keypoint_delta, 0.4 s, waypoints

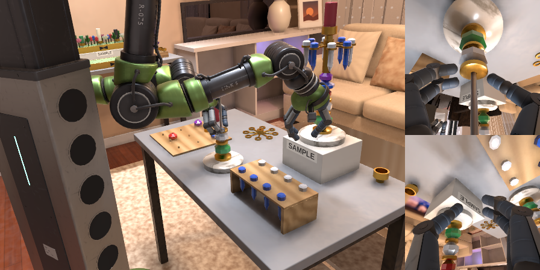R 250 358 828, 4 94 34, -99 0 11, 31, tips 0 -24 146, 12 24 147, -12 24 147. L 40 417 1028, 39 91 -13, 40 -4 92, 42, tips 0 31 130, 12 -30 131, -12 -27 130. Base. Camera 538, -3 39 92, 100 7 0

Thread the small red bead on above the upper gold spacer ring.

R500500500505500499496500500t500500500i500500500m500500500 L472491515502500504498501495t500501500i500500500m500498500 B500500500
